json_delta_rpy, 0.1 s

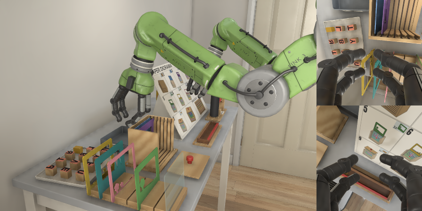R 449 -235 181, 37 21 -91, 49 -87 0, 34, tips 18 -25 147, 18 25 147, -18 25 147, -18 -25 147. L 549 122 173, 30 0 -95, -95 0 -30, 12, tips 19 14 146, 18 -14 146, -18 -15 146, -18 14 147. Base. Camera 189 748 427, 37 -88 -29, -92 -39 1

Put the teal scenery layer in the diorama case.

{"right": {"position": {"x": 0.5, "y": -0.1, "z": -0.3}}, "left": {"position": {"x": 1.5, "y": 21.1, "z": -1.2}, "rotation": {"roll": 0.0, "pitch": 3.8, "yaw": -0.1}, "grip": 0.10}}
